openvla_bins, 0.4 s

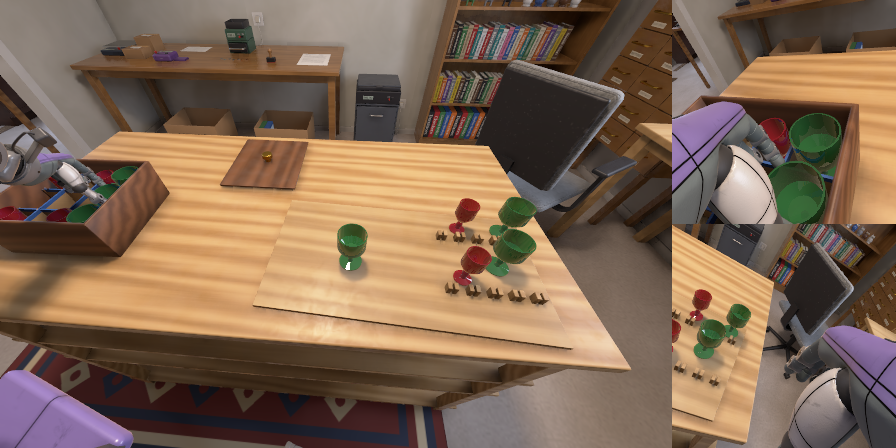R 404 84 151, 0 67 74, 34 -70 63, 96, tips 15 -12 123, 21 106 124, 4 106 125, -13 107 122. L -525 -71 550, 23 51 83, 60 59 -54, 39, tips 15 -10 125, 15 -83 125, 6 -44 68, -10 -42 61. Base. Head 20 48. Camera 459, 0 -67 -74

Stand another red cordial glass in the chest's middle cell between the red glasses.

128 128 128 128 128 128 255 128 128 128 128 128 128 128 128 128 128 128 128 126 125 122 128 128 128 104 128 128 128 128 128 128 128 129 131 128 128 131 128 128 128 128 128
